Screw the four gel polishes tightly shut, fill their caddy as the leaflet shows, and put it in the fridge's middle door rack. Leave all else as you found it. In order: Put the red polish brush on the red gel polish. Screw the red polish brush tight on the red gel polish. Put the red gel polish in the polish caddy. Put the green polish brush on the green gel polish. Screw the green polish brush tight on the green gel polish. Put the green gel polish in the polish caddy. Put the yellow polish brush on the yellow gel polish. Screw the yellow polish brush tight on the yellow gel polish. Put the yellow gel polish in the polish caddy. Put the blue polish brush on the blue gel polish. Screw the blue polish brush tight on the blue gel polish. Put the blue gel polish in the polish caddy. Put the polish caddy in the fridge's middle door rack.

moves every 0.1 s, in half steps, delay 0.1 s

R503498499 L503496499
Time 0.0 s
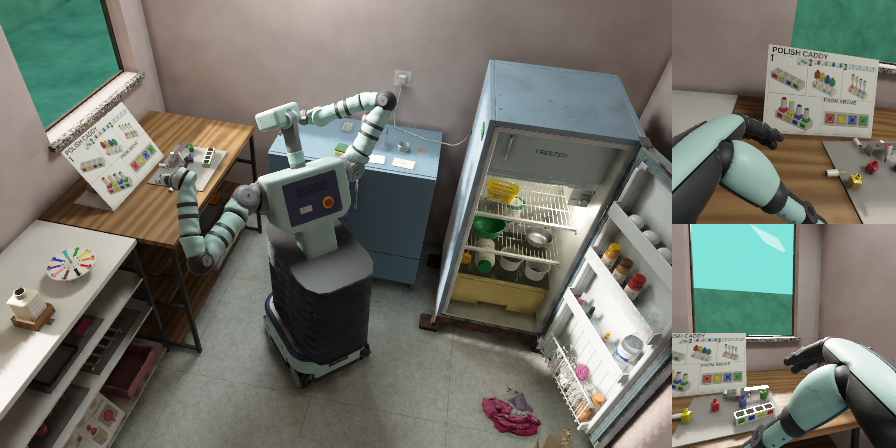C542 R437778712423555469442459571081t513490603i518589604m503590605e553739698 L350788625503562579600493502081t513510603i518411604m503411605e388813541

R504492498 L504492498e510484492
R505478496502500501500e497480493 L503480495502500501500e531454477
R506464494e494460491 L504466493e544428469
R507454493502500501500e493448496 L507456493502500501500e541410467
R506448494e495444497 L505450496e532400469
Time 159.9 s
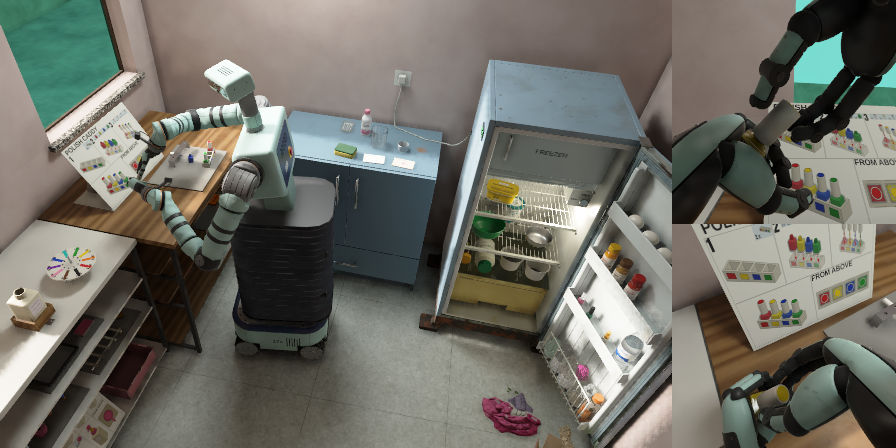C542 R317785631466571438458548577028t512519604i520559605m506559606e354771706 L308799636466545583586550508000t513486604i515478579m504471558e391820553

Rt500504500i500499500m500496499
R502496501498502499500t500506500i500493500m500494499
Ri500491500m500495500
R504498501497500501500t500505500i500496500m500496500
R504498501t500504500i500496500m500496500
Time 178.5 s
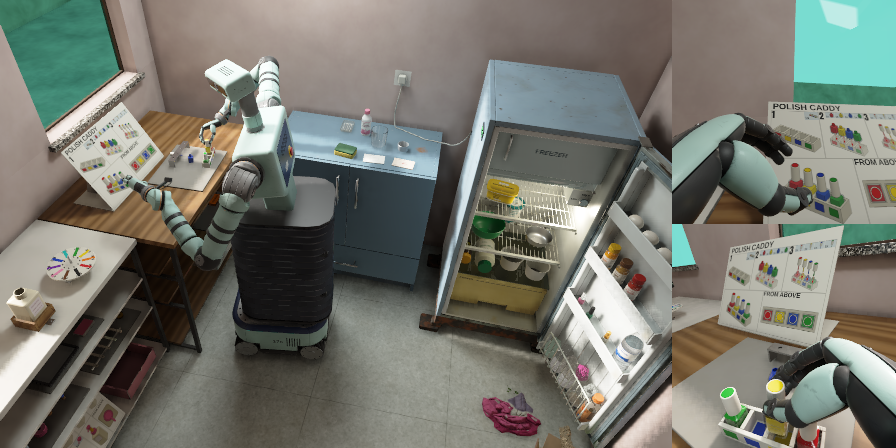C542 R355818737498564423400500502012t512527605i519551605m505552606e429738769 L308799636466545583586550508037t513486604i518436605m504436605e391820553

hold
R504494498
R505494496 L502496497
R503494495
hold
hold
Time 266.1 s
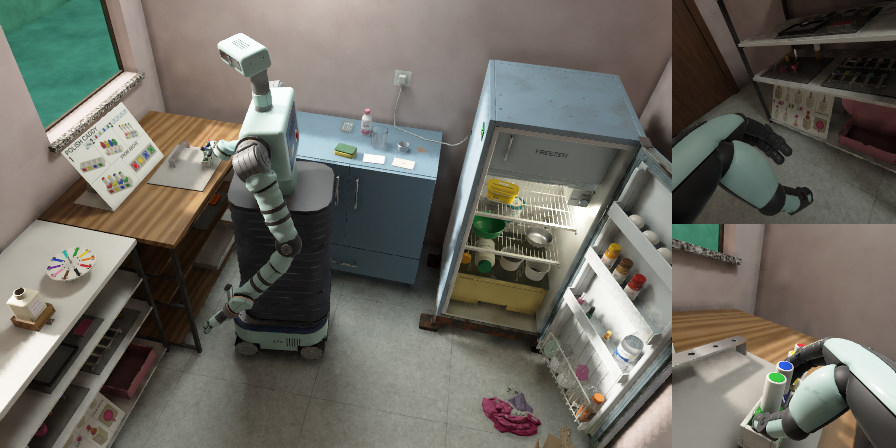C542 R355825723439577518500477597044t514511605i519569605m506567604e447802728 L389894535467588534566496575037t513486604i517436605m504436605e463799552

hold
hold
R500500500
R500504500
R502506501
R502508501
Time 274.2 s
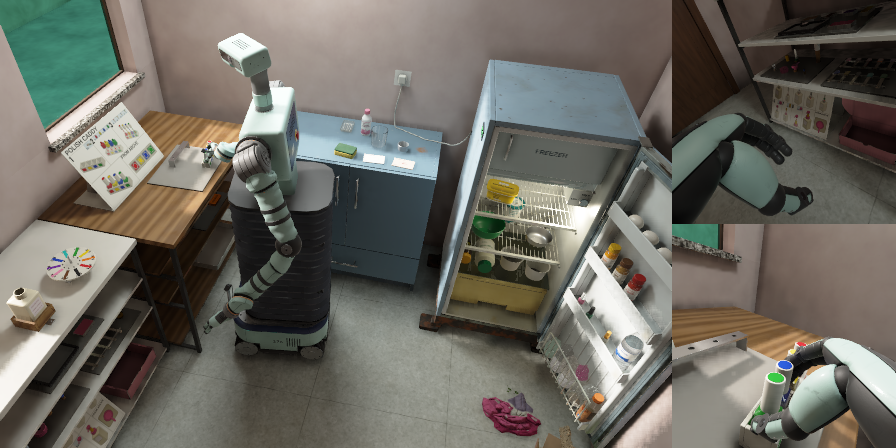C542 R356828723439577517500478598048t514509605i519570605m506569604e448802728 L389894535467588534566496575037t513486604i517436605m504436605e463799552

R502496501499498504500t500497500i499503500m500503500
R502496501498498513500t500497500m500503500
R503494502497496522500i500501500
R505494503497494527500t500499500i500499500m500501500
R505494503497496527500
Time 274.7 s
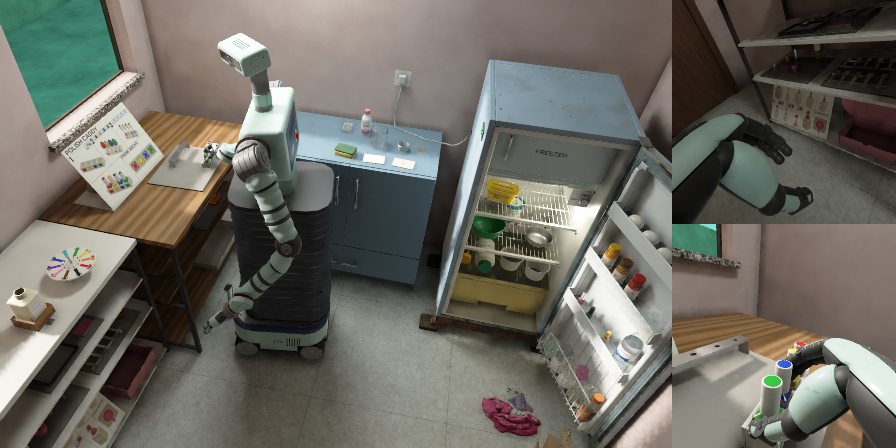C542 R356827723431571515500479598054t514506605i519574605m506572604e450800730 L389894535467588534566496575037t513486604i517436605m504436605e463799552

R502494504498496525500
R502496501499496521500
R502496501498498513500
hold
hold
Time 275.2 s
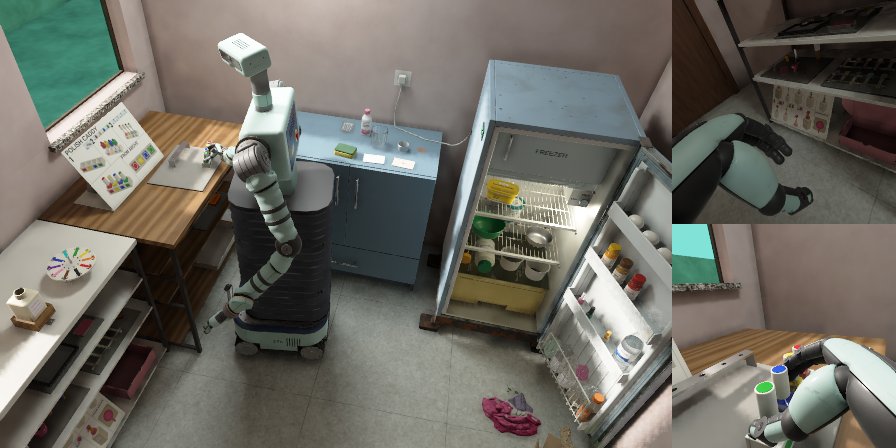C542 R356826723418555511501481598054t514506605i519573605m506573604e454797734 L389894535467588534566496575037t513486604i517436605m504436605e463799552

hold
R500498500499500502500t499505500i501496500m499495502
R500498500501500503500
Rt499504500i501496500m499495501
R500498500498500499500t499504500i500495500m500495500
Rt499504500i500495500m500495500
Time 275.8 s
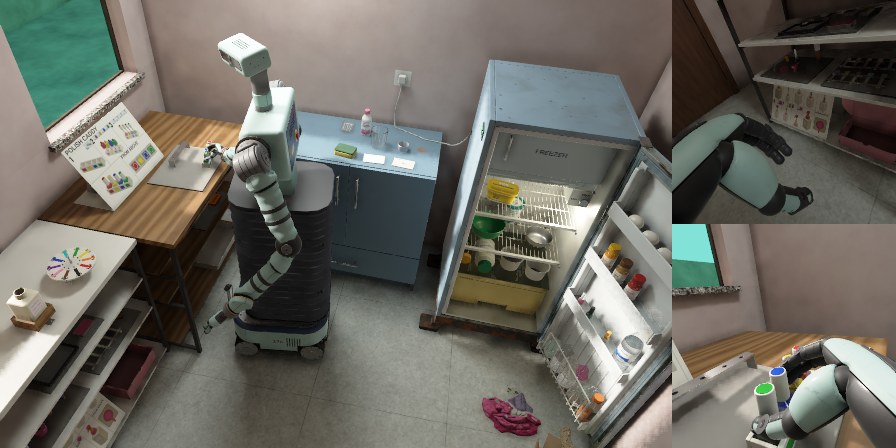C542 R356826724417554511501481598046t513510605i520569605m505568606e454797734 L389894535467588534566496575037t513486604i517436605m504436605e463799552

R500498500501500498500i500501500m500499500
Ri500499499m500498499
Rt500510498i500495499m500495498
Rt501516497i499490499m500491498
R500496500t501517497i499490499m500491498
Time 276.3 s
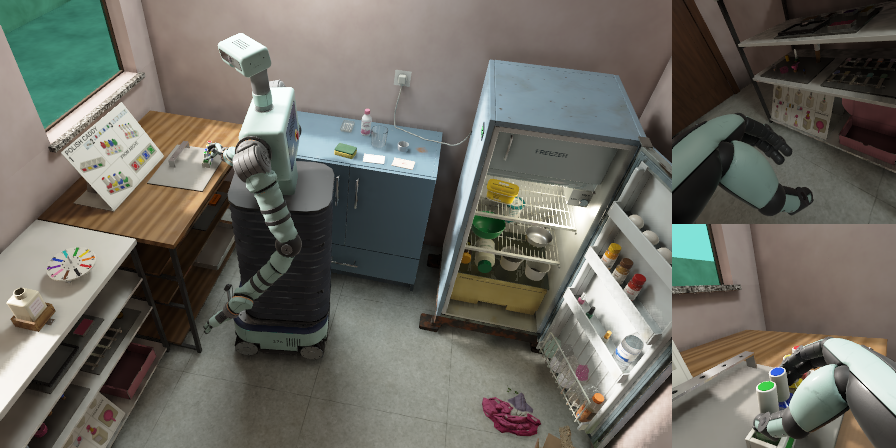C542 R356826724417555511501481598041t513513605i520568605m505566605e454797734 L389894535467588534566496575037t513486604i517436605m504436605e463799552

R500484500t501518497i499489499m500489498
R500470500
R502462501t500519496i499489499m500489498
R502464501
R500478500
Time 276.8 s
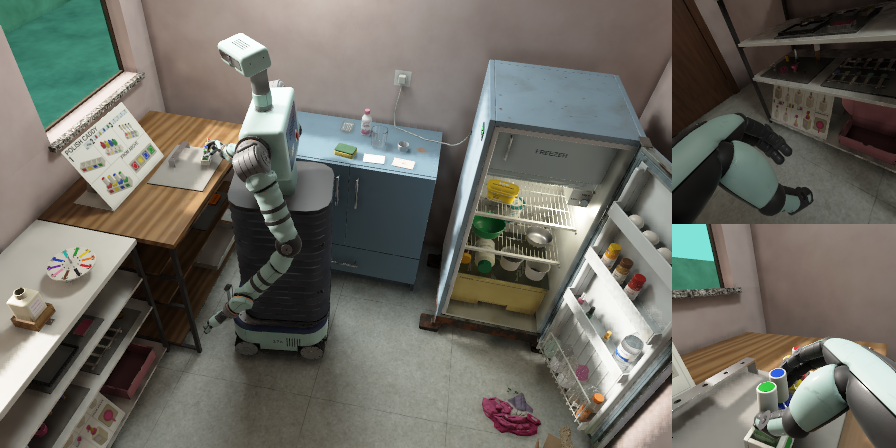C542 R356821724417555511501481598039t513513605i520566605m505564605e454797734 L389894535467588534566496575037t513486604i517436605m504436605e463799552

hold
hold
hold
Rt501520496
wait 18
Rm499490497
hold
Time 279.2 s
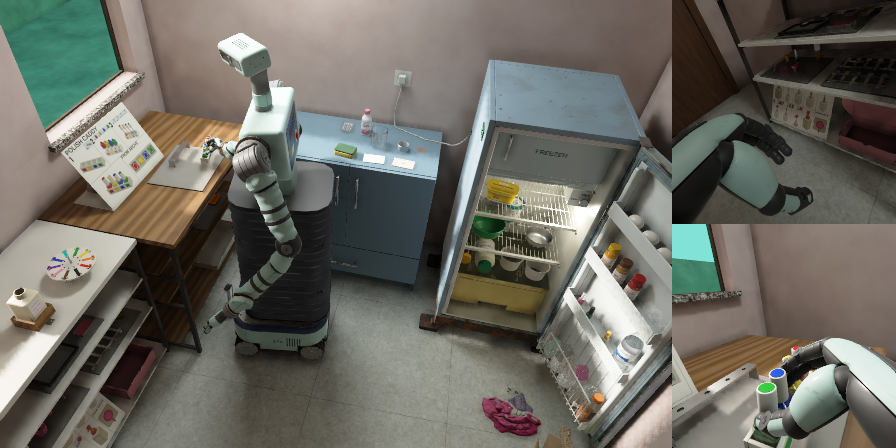C542 R356819724417555511501481598039t513513605i520565606m505564606e454797734 L389894535467588534566496575037t513486604i517436605m504436605e463799552

hold
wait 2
Rm501490497
hold
hold
Rm500490497
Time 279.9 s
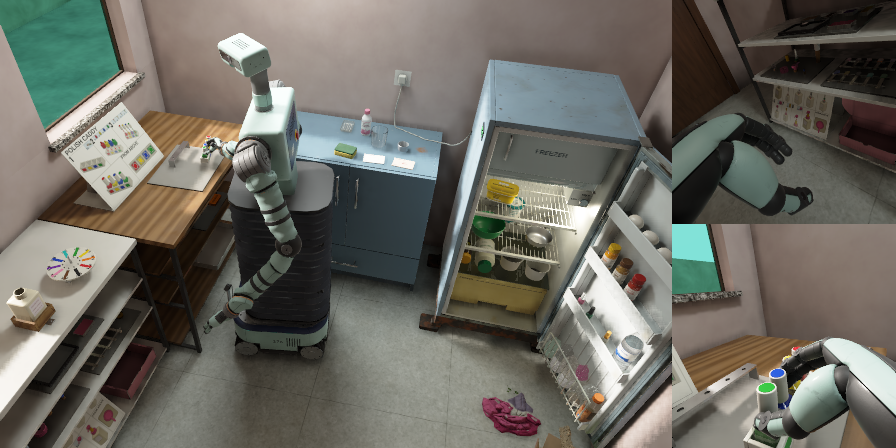C542 R356819724417555511501481598039t513513605i520565606m505564606e454797734 L389894535467588534566496575037t513486604i517436605m504436605e463799552

hold
hold
hold
Ri500490498
hold
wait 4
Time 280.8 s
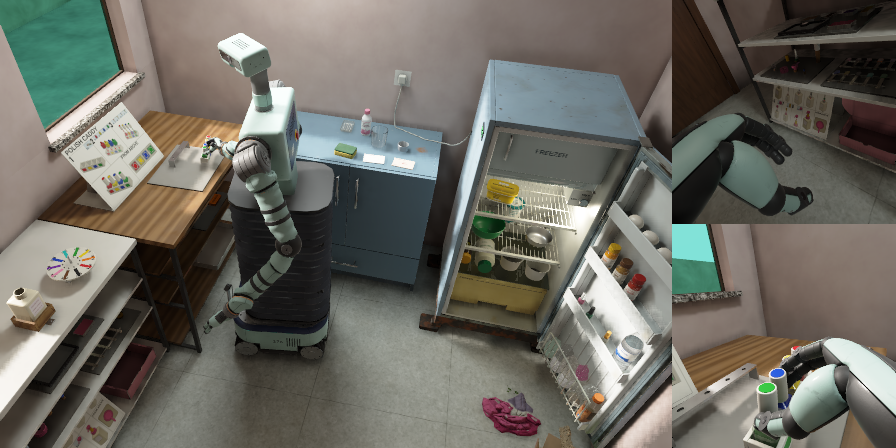C542 R356819724417555511501481598039t513513605i520565605m505564606e454797734 L389894535467588534566496575037t513486604i517436605m504436605e463799552

hold
hold
hold
hold
hold
hold
hold
Ri499490498
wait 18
R500492500i498490499
R501468503500502500500
R506442509500506500500
